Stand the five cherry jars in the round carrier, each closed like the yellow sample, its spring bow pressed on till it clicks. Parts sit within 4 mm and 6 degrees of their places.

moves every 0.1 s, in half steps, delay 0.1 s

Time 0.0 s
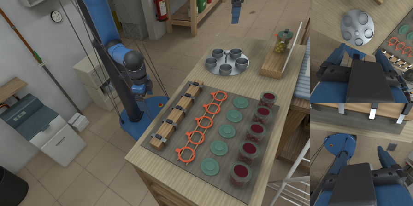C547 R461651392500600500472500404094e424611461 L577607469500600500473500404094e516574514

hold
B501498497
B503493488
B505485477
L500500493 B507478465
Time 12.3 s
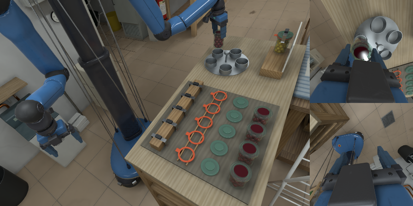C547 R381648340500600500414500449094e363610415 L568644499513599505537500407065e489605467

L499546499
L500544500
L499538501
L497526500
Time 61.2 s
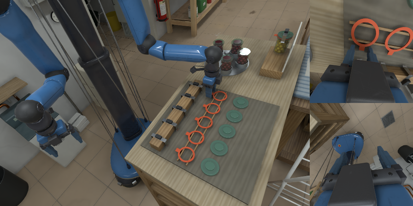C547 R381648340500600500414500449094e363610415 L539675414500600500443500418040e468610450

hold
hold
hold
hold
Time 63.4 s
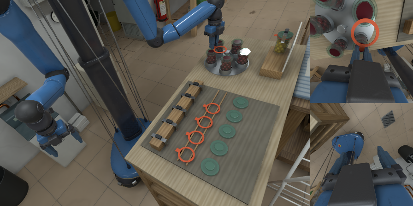C547 R381648340500600500414500449094e363610415 L555646475500600500416500446015e479609459

L526506603501518499500
L526506600501518499500
L525506590501518499500
L521506574503514500500
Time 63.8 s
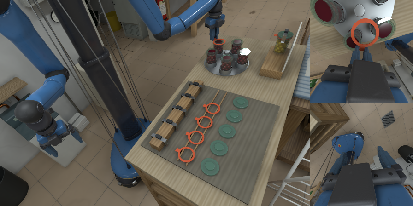C547 R381648340500600500414500449094e363610415 L561647499500600499408500461015e488605467

L514508553503510500500
L509510533501506499500
L505510517
L501506504
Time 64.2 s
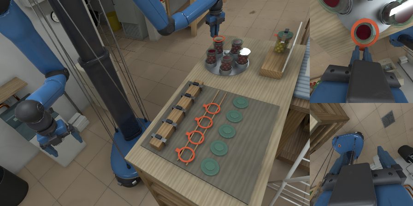C547 R381648340500600500414500449094e363610415 L564649510500600500406500467015e493602473

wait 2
L500500500
hold
L500502500
L500512500500502500500
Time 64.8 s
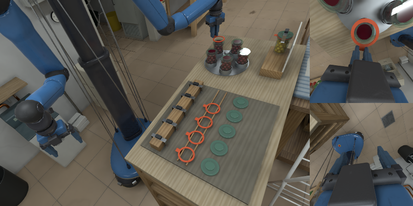C547 R381648340500600500414500449094e363610415 L564650510500600500406500467015e494602473

L500522500
L500522500
L500514500500500500525
hold
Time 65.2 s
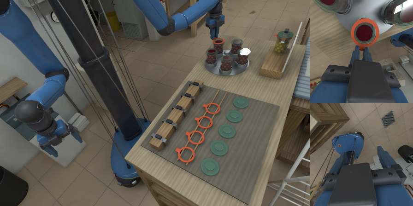C547 R381648340500600500414500449094e363610415 L564654510500600500405500467015e493602473

hold
hold
L500500500
hold
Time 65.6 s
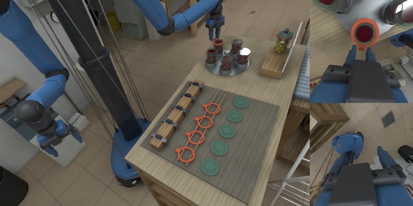C547 R381648340500600500414500449094e363610415 L564655510500600500405500467039e493602473

hold
hold
L497482494500498500500
L493468481500496500500
L484464451500492500500
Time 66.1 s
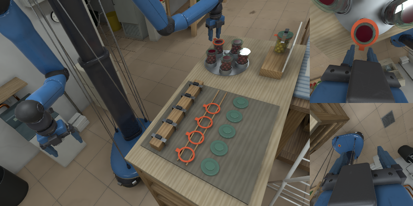C547 R381648340500600500414500449094e363610415 L564653509500600500406500467040e493602473

L475468422500488500500
L469478403500486500500
L465490396499484501500
L465496393499484501500
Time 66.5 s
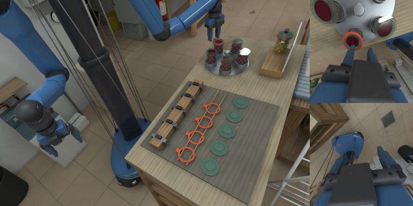C547 R381648340500600500414500449094e363610415 L559647494501600501409501459040e486606465

L465500393499484501500
L466504394499482501500
L466510394499482501500
L465516393499484501500
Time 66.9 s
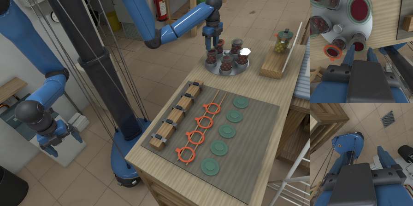C547 R381648340500600500414500449094e363610415 L552646474500600500414500450040e475609458

L465522396499484499500
L466526397499484499500
L466530397499484501500
L467534396499484501500
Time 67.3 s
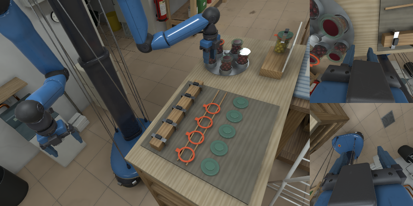C547 R381648340500600500414500449094e363610415 L544651448501600501422501438040e466611454

L467536399497484500500
L467536399497484500500
L467536399499484501500
L467536399499484501500
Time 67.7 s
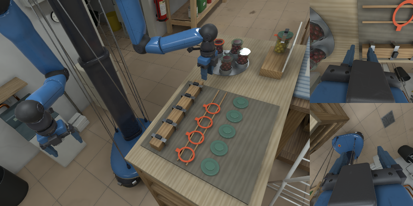C547 R381648340500600500414500449094e363610415 L536658426500600500430501429040e462611454

L469536400499484499500
L471534409499486499500
L475530422497488500500
L483526444499492501500
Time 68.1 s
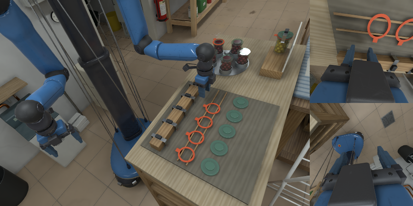C547 R381648340500600500414500449094e363610415 L529666405501600501438501421040e464611451

L490522466499494501500
L495514483
L499510496
hold
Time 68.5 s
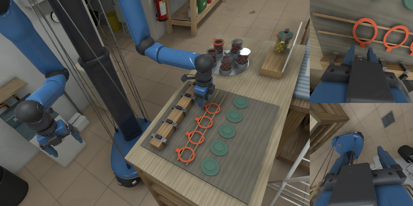C547 R381648340500600500414500449094e363610415 L527670396500600500442500418040e466610448

L500502500
hold
hold
L497506500
L497514500
